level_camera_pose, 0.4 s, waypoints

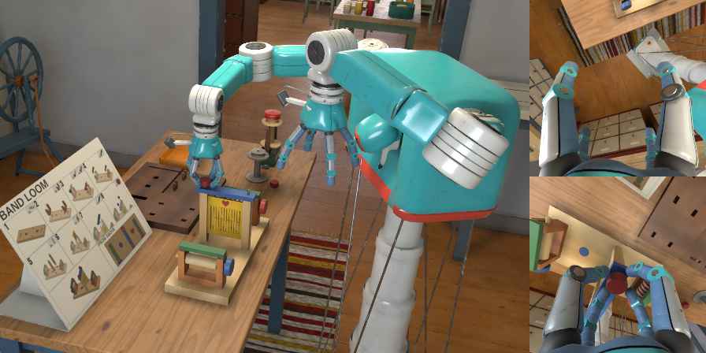R -109 710 1349, -1 100 0, 54 0 84, 36, tips 0 -24 123, 25 0 123, 0 25 123, -25 0 123. L 130 482 1010, 0 100 0, -22 0 98, 126, tips 0 73 123, 73 0 123, 0 -73 123, -73 0 123. Base. Camera 915, 3 46 89, 100 -6 0
R473678587499600500554500584036t500500500i500500500m500500500r500500500 L533620502500600500478500598126t500500500i500500500m500500500r500500500 B500500500

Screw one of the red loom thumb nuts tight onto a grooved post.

R473678587499600500554500584027t500504500i496500500m500495500r505500500
